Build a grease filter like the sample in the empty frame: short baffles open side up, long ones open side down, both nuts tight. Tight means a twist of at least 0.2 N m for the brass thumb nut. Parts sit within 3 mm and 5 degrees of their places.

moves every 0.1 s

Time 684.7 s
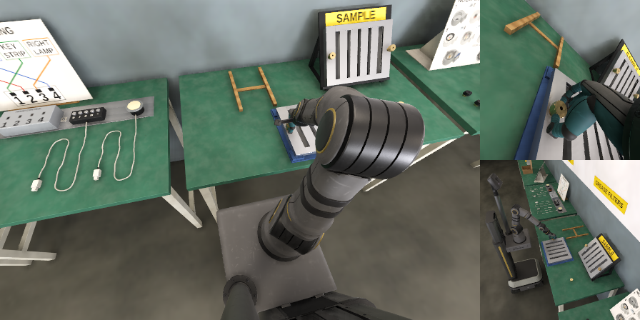C560 R550643369500600500518500598012t514522591i515556592m506537553e537547283

R498500500499518500500
R498500500499518500500
R499500500500518499500
R499500500500519499500
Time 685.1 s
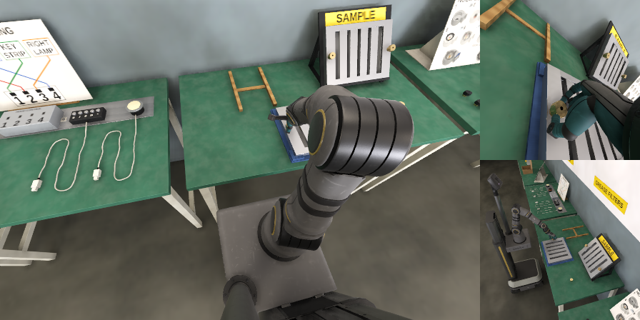C560 R550643369499600500537501593012t513522590i515556592m506537553e535547283

R499500500500531499500e490502509
R499500500500545499500
R498499501500556499500
R499499501500560499500
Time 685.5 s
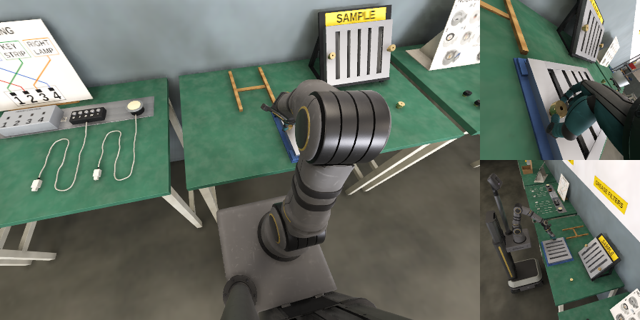C560 R550643369499600500579501561012t514522591i515556592m506537553e531548289

R499499501500560499500
R499499501499560499500
R499500501499560499500
R499500501500561500500
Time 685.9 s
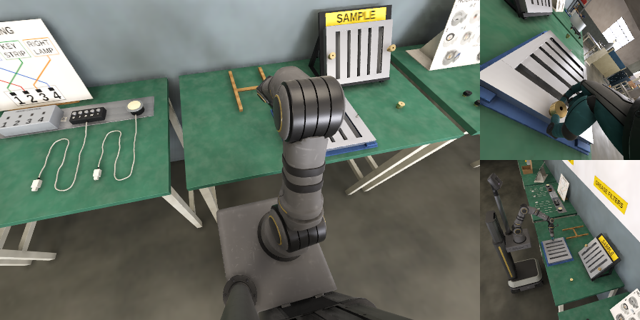C560 R550643368500600500599500489012t514522591i515556592m506537553e526554303

R499500501500561500500
R499500501500561500500
R499500501499560500500
R500500502499558500500
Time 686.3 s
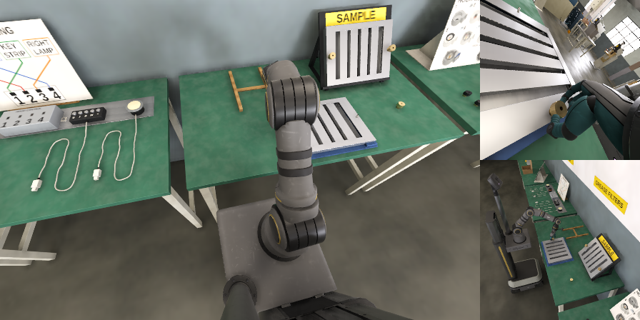C560 R550643368500600501563500423012t514522591i515556592m506537553e525564316

R500499501499541500500
R500499501
hold
hold
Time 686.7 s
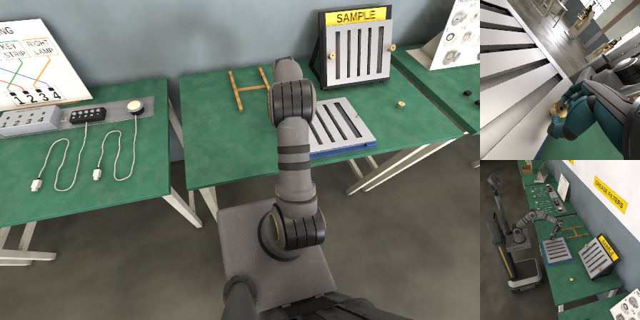C560 R550643369500600500532500405012t513522591i515556592m506537553e527569321

R500499501500499500500t503507498i500492497
R500499501500495500500t501503499i500497499
R500499501500484501500t500499500i500501500
R500500500500471501500
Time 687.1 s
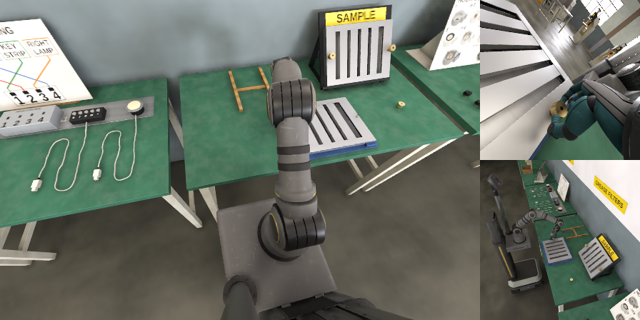C560 R550643369500600500539500408013t513522591i515557592m506537553e526568320

R500500500500456500500t500497500i501502500
R500500500500446500500t499497500e495474471
R500499499500440500500t499494500i500505500m500500501
R501499499500438500500t500496500i499504499m500499505
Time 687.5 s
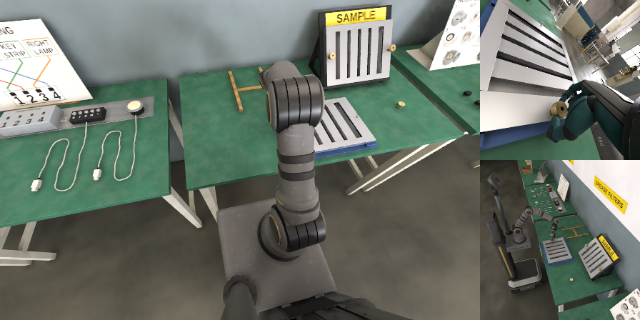C560 R550643369499600500590501457020t512517591i516561592m506537553e525560311

R501499500500438500500t501498500i498503499m500500505
R500499500500438500500m500500505
R500499500500439500500m500500505
R500500500501439500500
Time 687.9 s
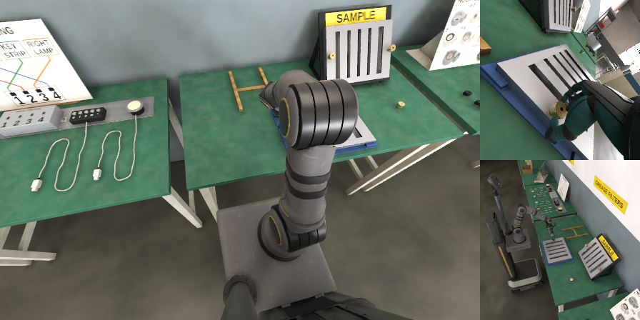C560 R550643369500600499594500534021t513516591i514563591m506537560e528551296

R500500500501439500500m500500503
R500500500500442500500
R500499500500455500500
R501499501500469501500
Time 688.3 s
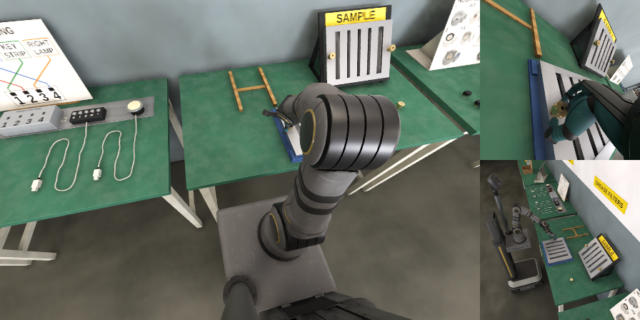C560 R550643369501600499556500583021t513516591i514563591m506537562e533547285

R501500501500479501500
R501501501500482501500
R501500501500483500500
R501500501500483500500
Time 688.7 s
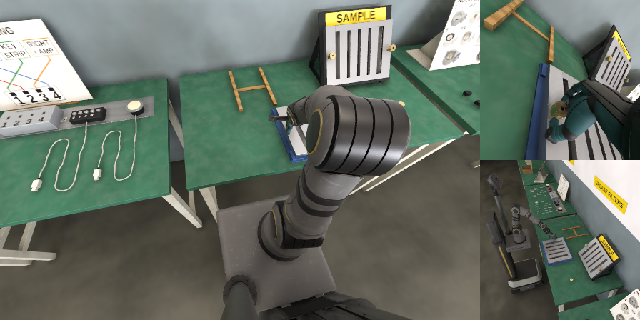C560 R550643369500600499531501595021t513516591i514563591m505537562e534547284

R501500500500483500500
R501500500500482500500
R500500501500481500500
R500499502500480500500e514501501
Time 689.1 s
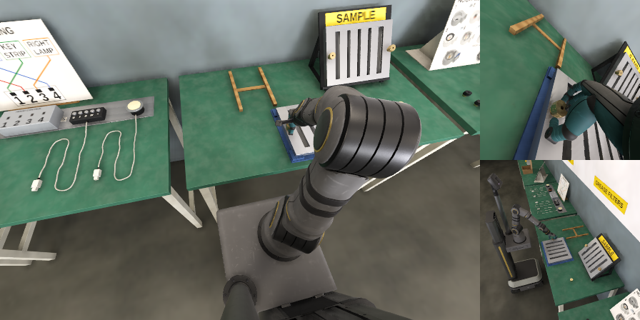C560 R550643369501600499508501600021t513516591i514563591m506537562e537547283

R500499502500480500500
R501499501501480501500
R499499501501480501500
R500500501500471500500
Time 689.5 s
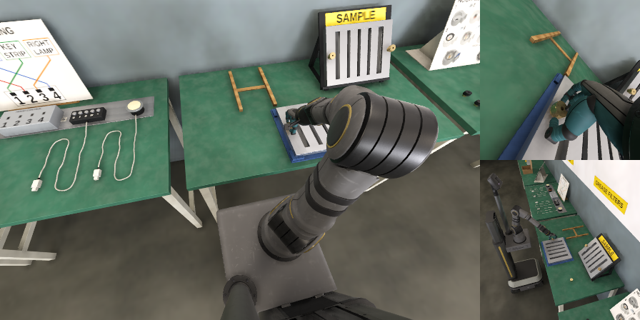C560 R550643369500600500483500599021t513516591i514563591m505537562e542547284

R500500502500457500500
R500500502500445500500
R500500501500440501500
R501500500500438500500
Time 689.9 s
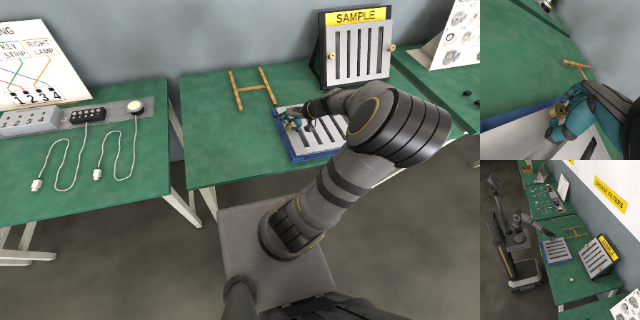C560 R549643369500600500425500566021t513516591i514563591m506537562e553552290

R501501500500438500500
R501501500500438500500
R500501500499439500500
R500500500499453500500
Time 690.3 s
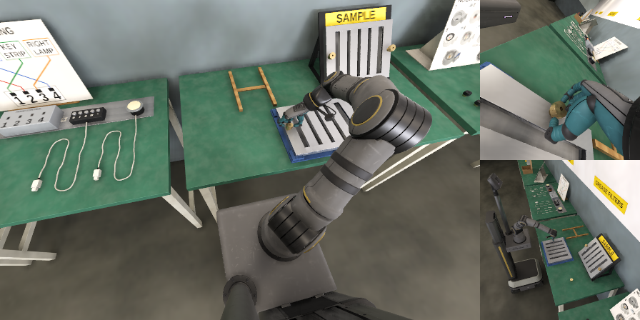C560 R550643369500600501400500493021t513516591i514563591m506537562e563562302

R500500500499474499500
hold
hold
hold
hold
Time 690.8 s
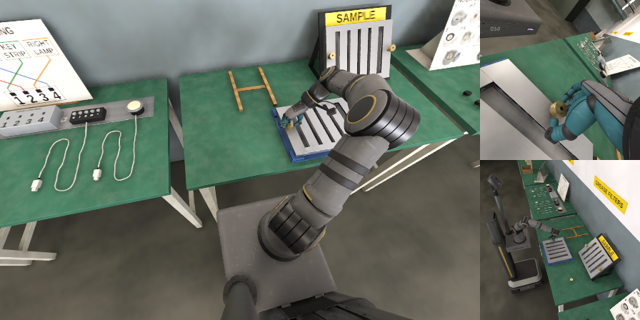C560 R550643369501600500402501479021t513516591i514563591m506537562e564566307

hold
R499501500
hold
R499500501
hold
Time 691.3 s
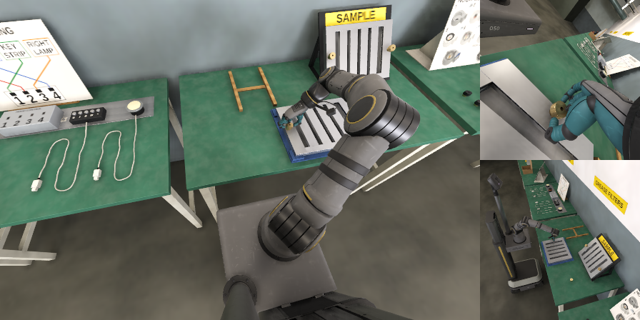C560 R549643369501600500402501479021t513516591i514563591m506537562e564566307

hold
R500500500
Rt501504500i500497500
R501500500t501505500i500495500
hold
R501500499i501495500
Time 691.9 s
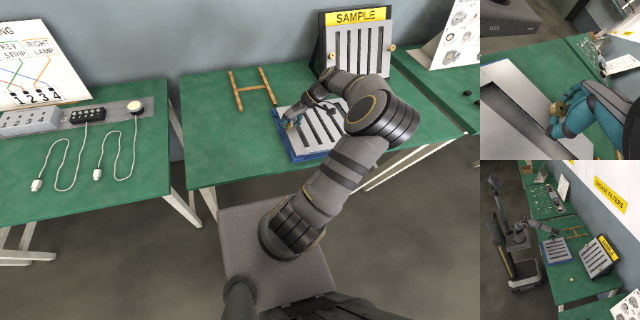C560 R550643369501600500402501479015t514520591i514559591m506537562e564566307

Rt500502500i500495500
R500500500500504500500t500501499i501496499
R500499500500508500500t501510496i502489495m500500498
R501499500500510500500t502518492i504483490m500500497
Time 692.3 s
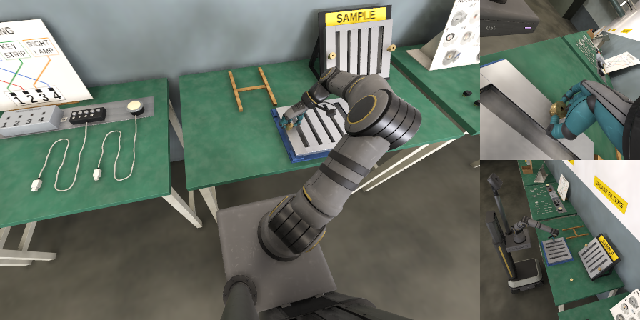C560 R550643369501600500401501484013t514521590i515556591m506537562e564565306

R501500500500511500500t503519491i504482489
R500500500500511500500t503521490i504479487m500500497
R500500500500511500500t503521490m500500497
R500499501500511500500
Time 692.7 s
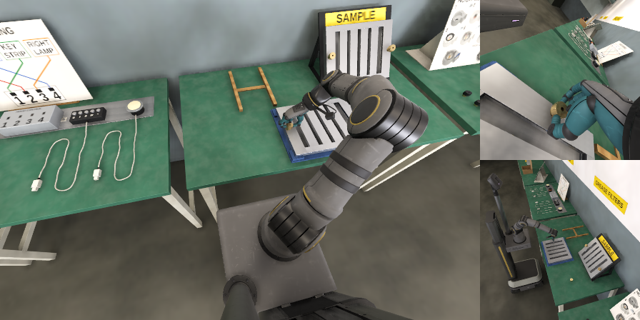C560 R550643369501600500400501497012t512522590i514556591m506537558e563563304

R500500501500511501500m500500497
R500500501500511501500
R500500501500511500500
R500500501500511500500i504479488m500500498
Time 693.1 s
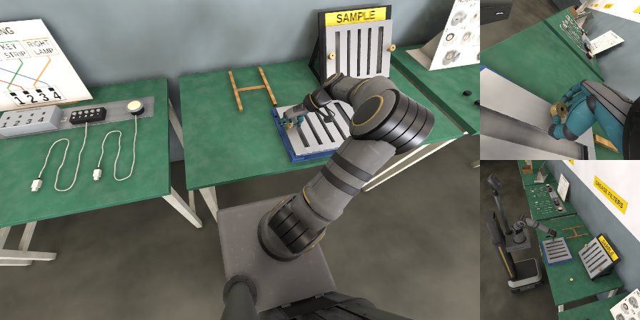C560 R550643369500600500401500511012t511522591i514556591m506537555e563561301

R500500501500511500500
R500500501500511500500t507522489m500501498
R501500500500511500500
R501500500500511500500
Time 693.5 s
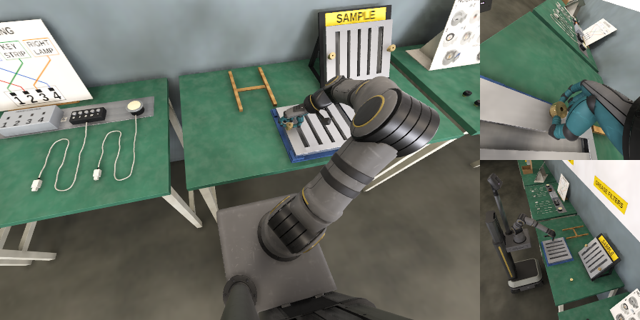C560 R550643369501600500403500524012t511522591i516555592m506538553e561559299

R500500500500511500500
R500500500500511500500
R500500500500510500500
R500500500500507500500
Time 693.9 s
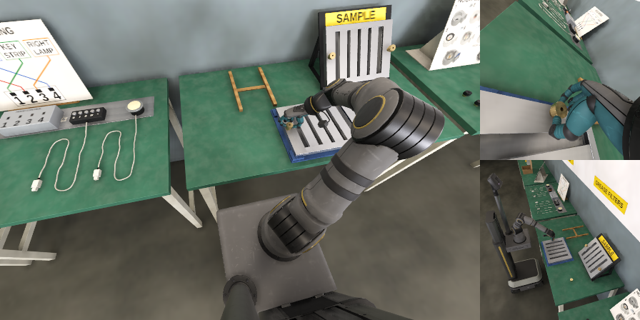C560 R550643369501600500407500537012t510522591i517555592m506538553e560557297

hold
hold
Rt509522488
R500500500500503500500
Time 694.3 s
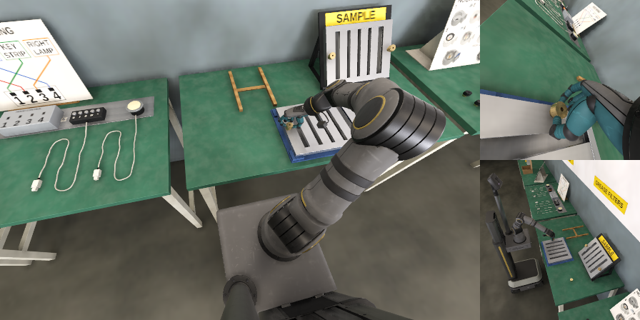C560 R550643369501600500408500539012t510522591i517555592m506538553e559556296

R500500500500506500500
R500500500500509500500
R500500500500510500500t510522488
R500500500500511500500
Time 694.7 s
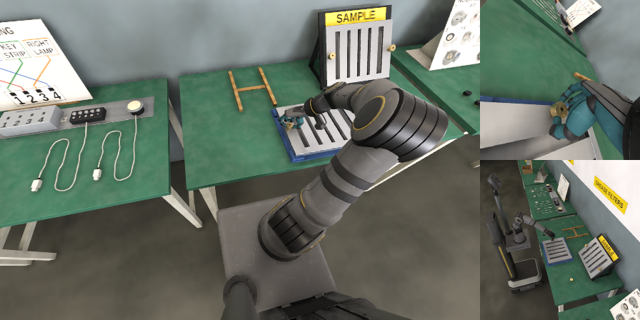C560 R550643369500600500413500548012t510522591i517555592m506538553e558555295

R500500500500510500500
R500500500500510500500
R500500501500510500500
R500500501500511500500t511522487i502479487
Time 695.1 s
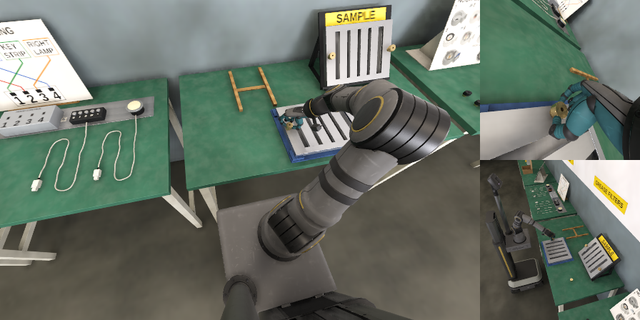C560 R550643369500600500419500559012t510522591i517555592m506538553e556554293

R501500501500511500500
R500500500500511500500
R500500500500510500500
R500500500499508500500
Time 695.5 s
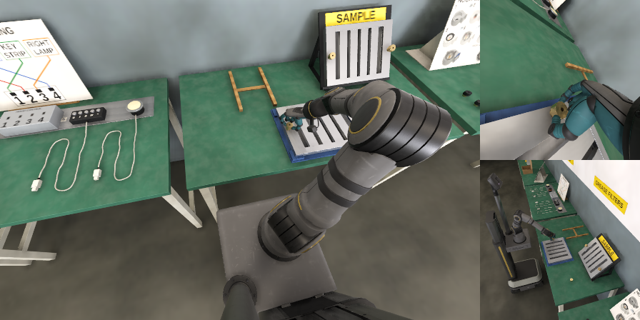C560 R550643369500600500427500568012t512522591i516556592m506538553e554552291

R501500501499505500500
hold
hold
Rt508517493i501484492
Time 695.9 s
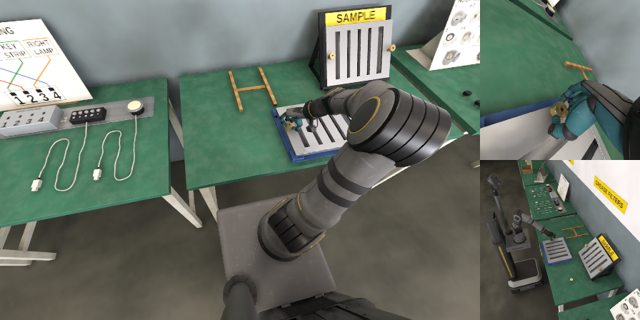C560 R550643369500600500428500569012t512522591i516556592m506538553e554552291

Rt503505498i500495498
Rt500499500i501500500
Rt500498500i502501500
R500501500t499498500i500502500
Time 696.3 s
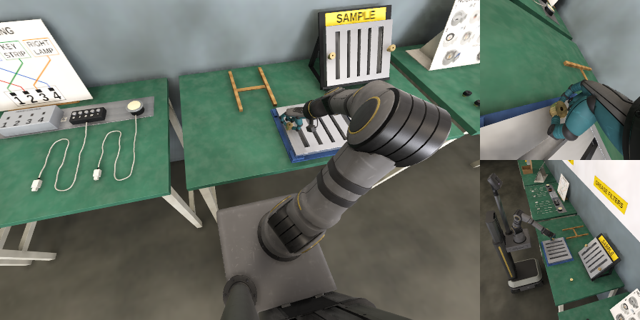C560 R550643369500600500429500570014t512521591i517557592m506538553e554552291

Rt500497500i500503500
Rt500494499i499507499m500499502
Ri498506499m500499505
Rt501497499
